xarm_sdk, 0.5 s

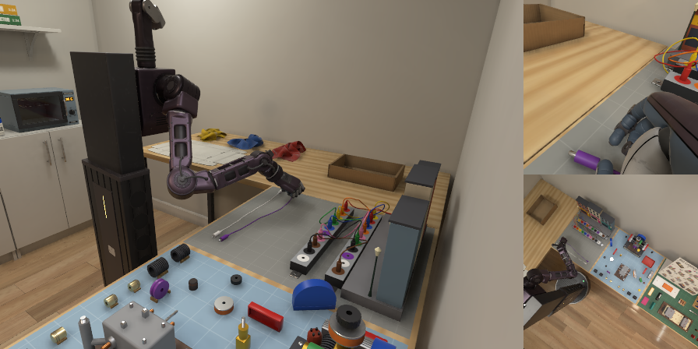R 306 -472 23, 49 19 -85, 35 -94 0, 9, tips 14 24 91, 15 54 91, 5 37 62, -8 34 56, -18 33 49. Base. Camera -612 -1045 490, 74 58 -35, 63 -78 3
arm.set_servo_cartesian([306.0, -472.2, 23.4, 179.9, -31.8, 20.8])
arm.set_gripper_position(90)
arm.move_thumb(14.2, 24.3, 90.5)
arm.move_index(14.6, 54.0, 91.4)
arm.move_middle(5.2, 36.9, 62.2)
arm.move_ring(-8.4, 33.8, 55.7)
arm.move_little(-18.2, 33.0, 49.5)
base.move(0.0, 0.0, 0.0)

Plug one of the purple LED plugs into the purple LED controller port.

arm.set_servo_cartesian([318.5, -466.8, -2.1, 179.9, -31.7, 20.8])
arm.move_thumb(14.4, 24.8, 90.7)
arm.move_index(14.4, 54.1, 91.3)
arm.move_middle(5.0, 36.5, 62.7)
arm.move_ring(-8.4, 33.9, 55.6)
arm.move_little(-18.1, 33.0, 49.5)
base.move(-0.1, 0.0, 0.0)
